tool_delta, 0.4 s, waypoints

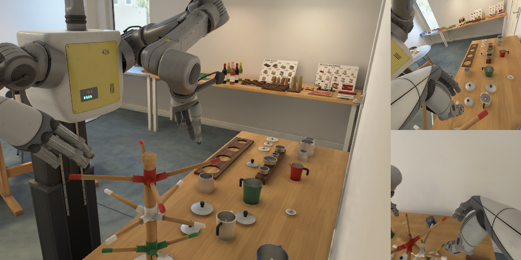R -221 234 514, 35 77 54, 83 1 -56, 58, tips 13 14 134, 26 88 136, 7 88 135, -11 43 71. L 12 310 806, 25 97 -1, 23 -7 -97, 29, tips 15 -28 134, 26 -72 135, 7 -73 135, -11 -44 72. Base. Camera 727, 1 34 94, 100 -2 0

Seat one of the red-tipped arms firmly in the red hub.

R500501500501500500501t500499500i500500500m500500500r500500499 L477438468505498501501t500499500i500498500m500500500r501500500 B500500500
